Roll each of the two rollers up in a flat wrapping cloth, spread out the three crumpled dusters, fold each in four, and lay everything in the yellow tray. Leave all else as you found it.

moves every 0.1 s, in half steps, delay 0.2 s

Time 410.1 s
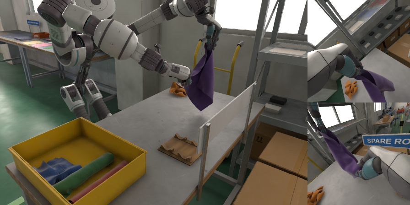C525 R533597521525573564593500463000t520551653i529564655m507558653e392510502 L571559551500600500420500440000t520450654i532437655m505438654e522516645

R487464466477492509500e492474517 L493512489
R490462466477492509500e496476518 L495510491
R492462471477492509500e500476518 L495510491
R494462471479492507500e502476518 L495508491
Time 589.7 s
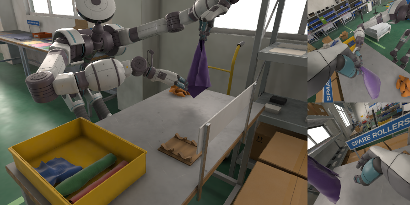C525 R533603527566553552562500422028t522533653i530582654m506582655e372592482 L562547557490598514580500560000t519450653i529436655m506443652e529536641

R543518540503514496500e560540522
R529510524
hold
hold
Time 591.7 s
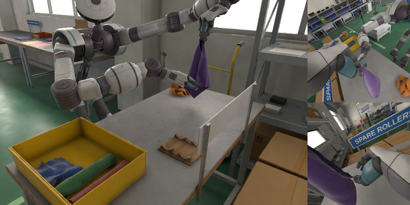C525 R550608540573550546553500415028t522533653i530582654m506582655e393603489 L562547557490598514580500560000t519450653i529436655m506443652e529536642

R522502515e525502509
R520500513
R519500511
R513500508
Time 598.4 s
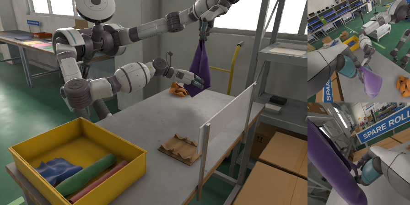C525 R558610553570550550558500418028t522533653i530582654m506582655e405604494 L562547557490598514580500560000t519450653i529436655m506443652e529536641

R493502505
R495502503
R497502504
hold
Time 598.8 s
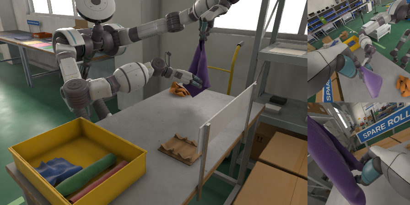C525 R556610554570550550558500418028t522533653i530582654m506582655e404604494 L562547557490598514580500560000t519450653i529436655m506443652e529536641

hold
hold
hold
hold
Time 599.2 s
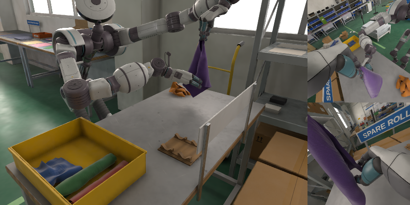C525 R556610555570550550558500418028t522533653i530582654m506582655e404605494 L562547557490598514580500560000t519450653i529436655m506443652e529536641

hold
hold
hold
hold
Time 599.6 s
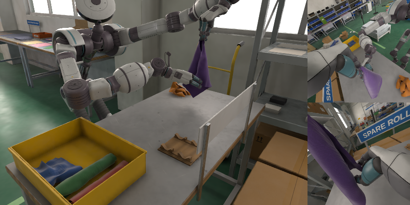C525 R556610555570550550558500418028t522533653i530582654m506582655e404605494 L562547557490598514580500560000t519450653i529436655m506443652e529536641

hold
hold
Rt500503500i500498500m500497500
R500498498t500505500i500496500m500495500
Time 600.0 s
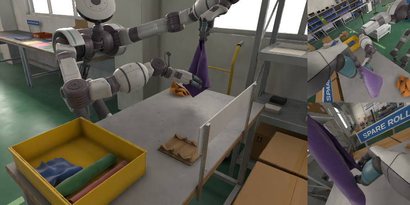C525 R556610555570550550558500418028t522533653i530582654m506582655e404605494 L562547557490598514580500560000t519450653i529436655m506443652e529536641

Rt500505500i500496500m500494500
Rt500505500i500496500m500494500
Rt500505500i500496500m500494500
Rt499505500i500496500m500494500
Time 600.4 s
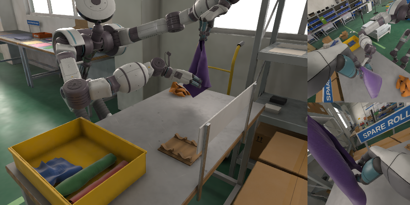C525 R556610555570550550558500418019t522538653i530578654m506577655e404604494 L562547557490598514580500560000t519450653i529436655m506443652e529536641

Rt499505500i500495500m500494500
Rt500505500i500495500m500494500
Rt500505500i500495500m500494500
Rt500505500i500495500m500494500
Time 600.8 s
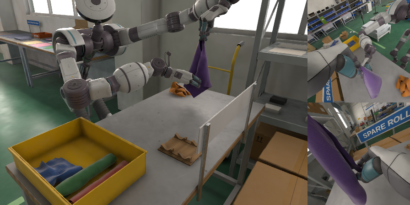C525 R556610555570550550558500418006t521544653i530572655m506569655e404604494 L562547557490598514580500560000t519450653i529436655m506443652e529536641

Rt500505500i500495500m500494500
Rt500506500i500494500m500496499
Rt500508499i500493499
Rt500507498i499495498m500497498
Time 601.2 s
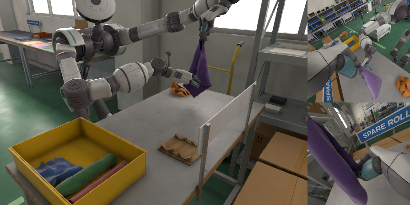C525 R556610555570550550558500418000t521548654i530568655m506563656e404604494 L562547557490598514580500560000t519450653i529436655m506443652e529536641

Rt502518494i499489496m500493497
Rt503528489i499482493m501490495
Rt504533486i499479491m501488494
R500500498
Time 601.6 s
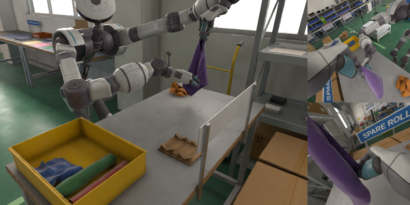C525 R556610555570550550558500418000t521549654i530566656m505562655e404604494 L562547557490598514580500560000t519450653i529436655m506443652e529536641

R501498496
R501496496i493486493
R501496496
R501498496
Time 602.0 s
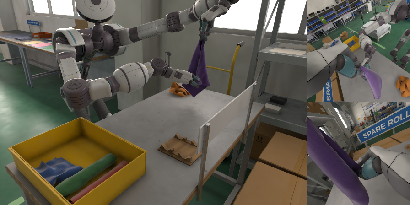C525 R556610554570550550558500418000t520551654i536560654m504562655e403604494 L562547557490598514580500560000t519450653i529436655m506443652e529536641

R501498496i499483492
R501498496
R501496496
R501498496i493486493
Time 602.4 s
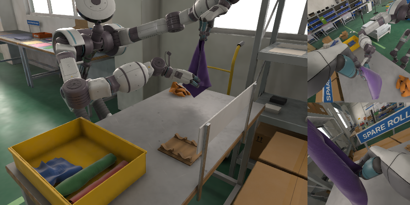C525 R556609553570550550558500418000t519552653i531563654m504563656e403604493 L562547557490598514580500560000t519450653i529436655m506443652e529536642

R500498498i492487494
R500500498i493486493
Ri496484492
Ri498483492
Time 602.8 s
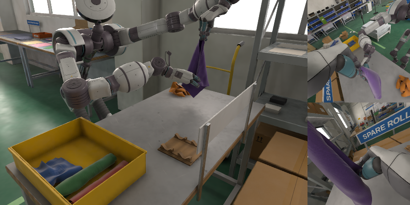C525 R557609553570550550558500418000t518554653i532563654m504563656e403603493 L562547557490598514580500560000t519450653i529436655m506443652e529536642

Ri500482492
hold
hold
hold
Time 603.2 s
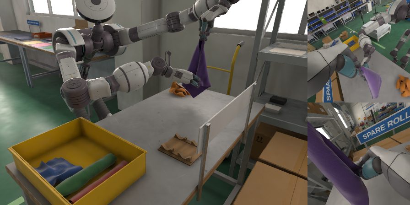C525 R557609552570550550558500418000t518554653i533563654m504564656e403603493 L562547557490598514580500560000t519450653i529436655m506443652e529536641

hold
hold
hold
hold
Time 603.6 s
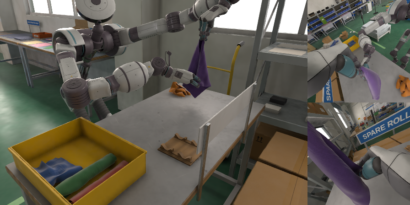C525 R557609553570550550558500418000t518554653i531563654m504564656e403603493 L562547557490598514580500560000t519450653i529436655m506443652e529536641

hold
hold
hold
hold
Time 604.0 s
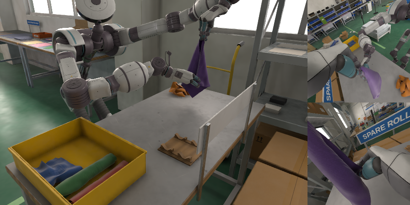C525 R557609553570550550558500418000t518554653i531563654m504564656e403603493 L562547557490598514580500560000t519450653i529436655m506443652e529536641

hold
hold
hold
hold
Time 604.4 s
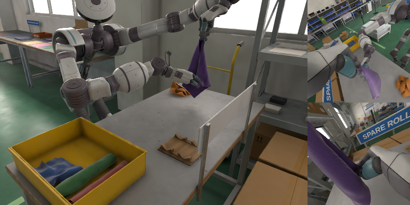C525 R557609553570550550558500418000t518554653i531563654m504564656e403603493 L562547557490598514580500560000t519450653i529436655m506443652e529536641

hold
hold
hold
hold
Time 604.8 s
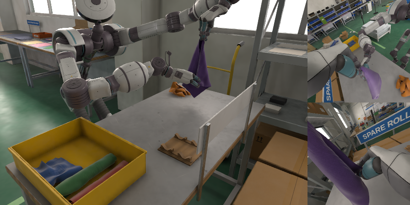C525 R557609553570550550558500418000t518554653i531563654m504564656e403603493 L562547557490598514580500560000t519450653i529436655m506443652e529536641

hold
hold
hold
hold
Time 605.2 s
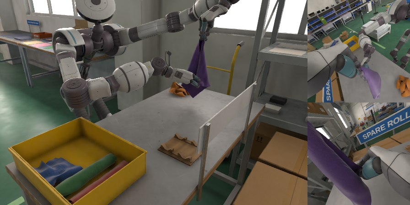C525 R557609553570550550558500418000t518554653i531563654m504564656e403603493 L562547557490598514580500560000t519450653i529436655m506443652e529536641

hold
hold
hold
hold
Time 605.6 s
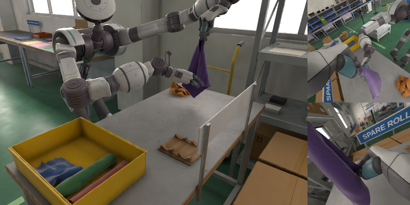C525 R557609553570550550558500418000t518554653i531563654m504564656e403603493 L562547557490598514580500560000t519450653i529436655m506443652e529536641

hold
hold
hold
hold
hold
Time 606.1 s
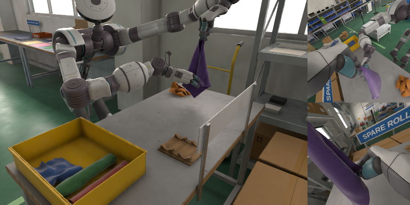C525 R557609553570550550558500418000t518554653i531563654m504564656e403603493 L562547557490598514580500560000t519450653i529436655m506443652e529536641

hold
hold
hold
R491498491497496504500 L498502502498498500500
R482494481495494507500 L494506503498494500500
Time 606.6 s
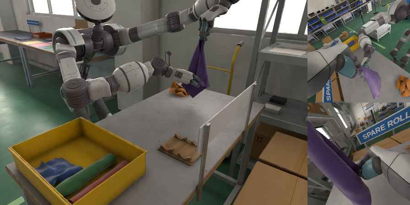C525 R557609553570550550558500418000t518554653i531563654m504564656e403603493 L562547557490598514580500560000t519450653i529436655m506443652e529536641

R472490472490492511500e469454476 L491512507498492498500
R464490465488492513500e463444473 L486516510498490498500
R459488458488490516500 L484518510496488497500
R456488456487488518500 L484518512496488499500
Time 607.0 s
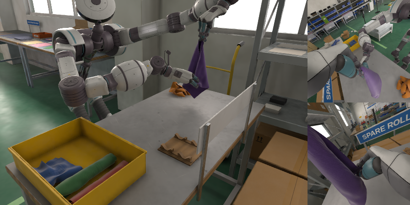C525 R554608550567554551560500420000t518554653i531563654m504564656e400599490 L561548557490599513579500562000t519450653i529436655m506443652e532538646

R456484456485488518500 L484518512496488499500
R455484458483488518500e460438480 L483518510496488497500
R455480460483486520500 L483518510496486497500
R453474461483486520500 L482518512496486497500
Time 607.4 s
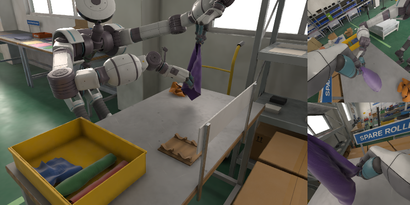C525 R545606541557565550566500425000t518554653i531563654m504564656e392587485 L558552559491599511573499568000t519450653i529436655m506443652e536542658

R452472465483486518500 L484518512494488497500
R454470465481486518500t507527488 L484518512496488497500
R456468468481486520500 L483520510496488499500
R455466472481488520500e482446498 L483520510496488499500
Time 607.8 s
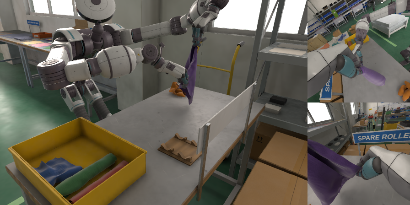C525 R534602532542579545573499432000t518554653i531563654m504564656e384576482 L554556562493599507566499575000t519450653i529435655m506443652e538545668

R457462478479486517500 L484520510496486497500
R456454480477486517500 L482518512496486497500
R458452482479486517500 L482520512496488497500
R459450486479486517500 L483518510498488498500e501504538
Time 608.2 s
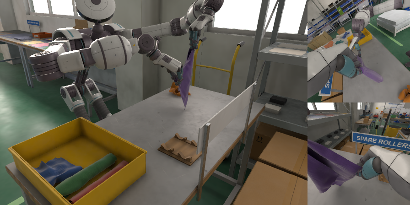C525 R524595525528589536579499439000t518554653i531563655m504564656e380566481 L550560563494600505558500581000t519450653i529435655m506443652e540548677

R463450491477486517500e495448503 L483518510499488496500e499498540
R464448497476486515500 L482518512497488495500
R467442504476484515500 L482516512496488497500
R469444508476486515500 L484518512498486498500
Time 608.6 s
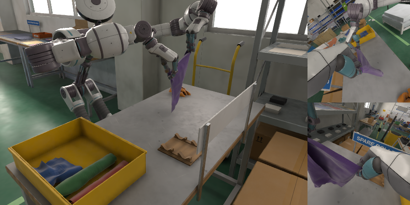C525 R515586521514596523585500447000t518554653i531563655m504564656e378557482 L547564565497600503551499586000t519450653i529435655m506443652e540549685

R475448507478488513500 L487516508498488498500
R477458505482490512500 L489514509498490498500
R483470504487492508500 L491510505498494498500
R490478503491494505500e501476506 L494508503498496498500
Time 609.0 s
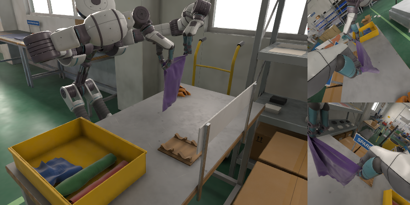C525 R508574522504600507590499456000t518554653i531563655m504564656e378547484 L543568567499600501543500590000t519450653i529435656m506443652e540550692

R494490499
hold
hold
hold
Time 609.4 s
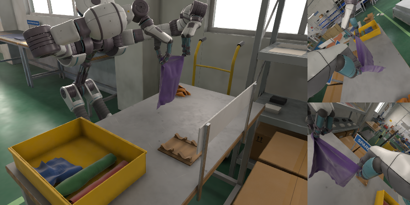C525 R505569522500600500592500460000t518554653i531564655m504564656e378543485 L541570568500600500539500592000t519450653i529435656m506443652e539551695

hold
R500500500500500500500 L502500502
hold
hold
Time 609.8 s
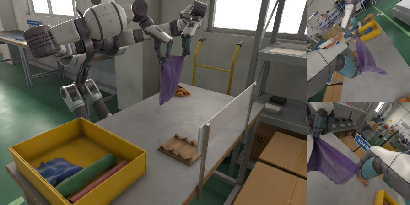C525 R505570522500600500592500460000t518554653i531564655m504564656e378543485 L541569568500600500539500592000t519450653i529435656m506443652e539551695

hold
hold
hold
hold
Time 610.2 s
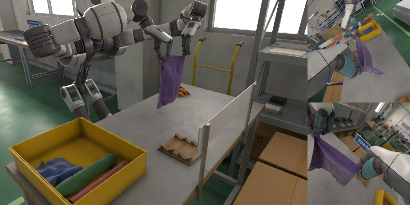C525 R505569522500600500592500460000t518554653i531564655m504564656e379542485 L541569568500600499539500592000t519450653i529435656m506443652e539551695

hold
hold
hold
hold
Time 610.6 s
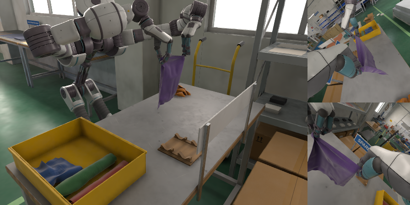C525 R505569522500600500592500460000t518554653i531564655m504564656e379542485 L541569568500600499539500592000t519450653i529435656m506443652e539551695

hold
hold
hold
hold
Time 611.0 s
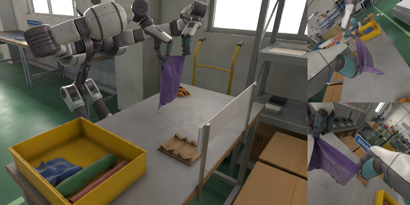C525 R505569522500600500592500460000t518554653i531564655m504564656e379542485 L541569568500600500539500592000t519450653i529435656m506443652e539551695

hold
hold
hold
hold
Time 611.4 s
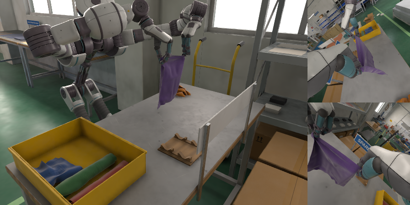C525 R505569522500600500592500460000t518554653i531564655m504564656e379542485 L541569568500600500539500592000t519450653i529435656m506443652e539551695

hold
hold
hold
hold
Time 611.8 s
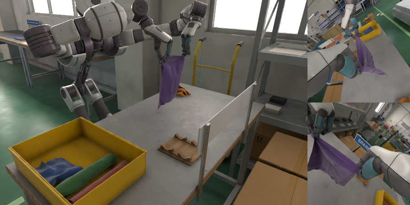C525 R505569522500600500592500461000t518554653i531564655m504564656e379542485 L541569568500600499539500592000t519450653i529435656m506443652e539551695

hold
hold
hold
hold
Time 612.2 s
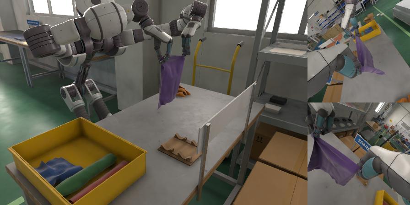C525 R505569522500600500592500461000t518554653i531564655m504564656e379542485 L541569568500600500539500592000t519450653i529435656m506443652e539551695

hold
hold
hold
hold
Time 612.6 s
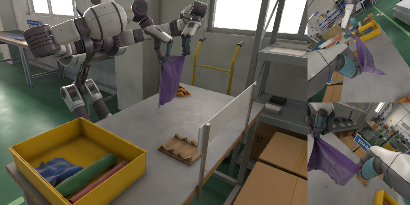C525 R505569522500600500592500461000t518554653i531564655m504564656e379542485 L541569568500600500539500592000t519450653i529435656m506443652e539551695

hold
hold
hold
hold
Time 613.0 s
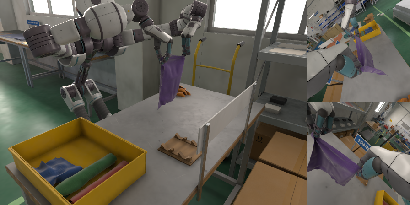C525 R505569522500600500592500461000t518554653i531564655m504564656e379542485 L541569568500600500539500592000t519450653i529435656m506443652e539551695

hold
hold
hold
R496502501500498500500 L497502506502504500500
R489504507 L493504509502510500500
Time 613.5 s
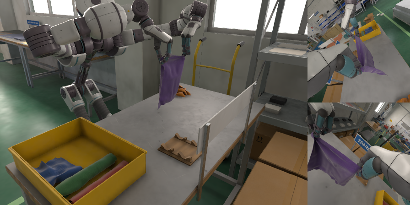C525 R505569522500600500592500461000t518554653i531564655m504564656e379542485 L541569568500600500539500592000t519450653i529435656m506443652e539551695

R482506512500496500500 L486504514500516500500
R475506517502492500500 L481504520500520500500
R473508521502490500500 L479506523500524500500
R471508520500492500500 L477508523502526500500e499502506
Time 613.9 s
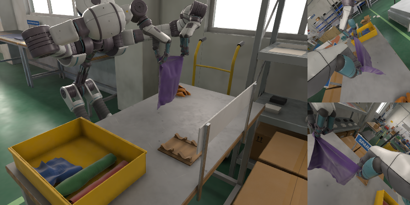C525 R503570524500600499593500463000t518554653i531564655m504564656e377543484 L539570570500600499546501589000t519450653i529435656m506443652e540552696

R471508520500492500500e474502496 L477508523502528500500e502500502
R471506520502490500500 L476506525502528500500
R471504520502490500500 L476504525502526500500
R469512522502492500500 L476508525502526500500
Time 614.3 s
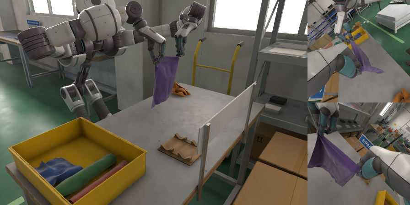C525 R498572528500600499595500468000t518554653i531564655m504564656e373544483 L534571574500600500560500580000t519450653i529435656m506443652e540553697

R471508520502492500500 L479508523502526500500
R471510520502492500500 L478510525502528500500
R471510520502492500500 L476510527502528500500
R469512520502494500500 L474510527502528500500
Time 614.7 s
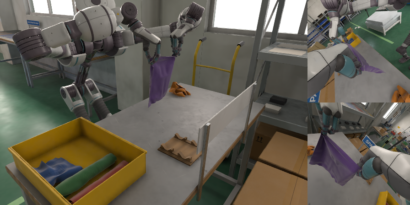C525 R491573533500600499597500475000t518554653i531564655m504564656e369546483 L528573579500600500575500566000t519450653i529435656m506443652e540555697

R471510522502494500500 L472510524500526500500e500502502
R471512522500494500500e478500499 L472512524500526500500
R471512522 L472512526502526500500
R473512522502496500500 L472514526502528500500
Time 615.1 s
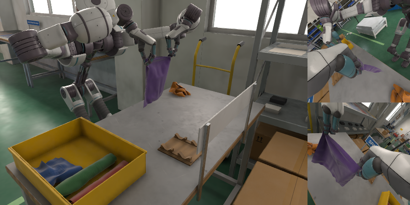C525 R485575538500600500598500480000t518554653i531564655m504564656e365547482 L522575584500600499586500551000t519449653i529435656m506443652e540557698

R473514521502494500500 L474514527502528500500
R473514519 L474514525502526500500
R475510517502496500500 L477512523502524500500
R478508515502496500500 L479508521502522500500
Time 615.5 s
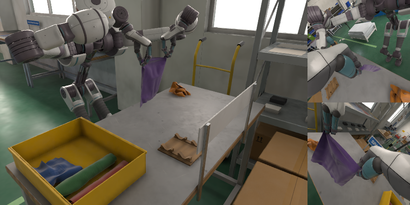C525 R480577542500600499598500483000t518554652i531564655m504564656e361548481 L517577588500600499593500536000t519449653i529435656m506443652e540559698

R482506512 L486506516502516500500
R487506506 L492506511502510500500
R494504501 L497504506502506500500
L501502504
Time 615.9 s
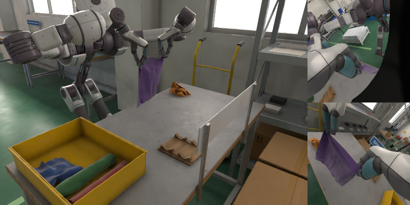C525 R475579546500600500599500485000t518554652i531564655m504564657e359549481 L512579592500600499597500522000t519449653i529435656m506443652e540561698

hold
hold
hold
hold
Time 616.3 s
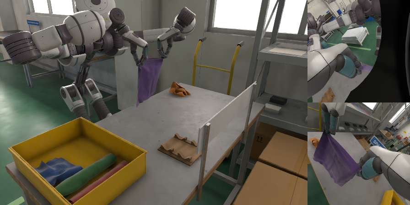C525 R475580546499600500599501485000t518554652i531564655m504564657e358549481 L511579593500600500598500521000t519449653i529435656m506443652e540561698

hold
hold
hold
hold
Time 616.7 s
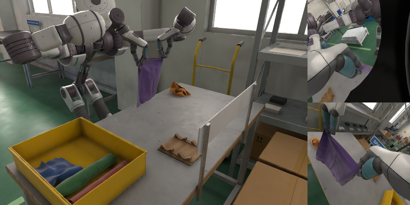C525 R475580546499600500599501485000t518554652i531564655m504565657e358549481 L511579593500600500598500521000t519449653i529435656m506443652e540561698

hold
hold
hold
hold
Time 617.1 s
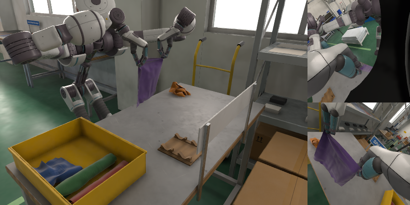C525 R475580546499600500599501485000t518554652i531564655m504565657e358549481 L511579593500600500598500521000t519449653i529435656m506443652e540561698

hold
hold
hold
hold
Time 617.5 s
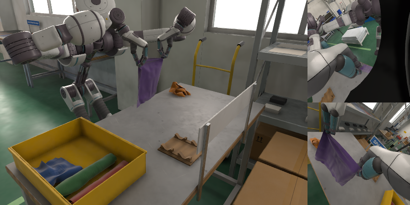C525 R475580546499600500599501485000t518554652i531564655m504565657e358549481 L511579593500600500598500521000t519449653i529435656m506443652e540561698

hold
hold
hold
hold
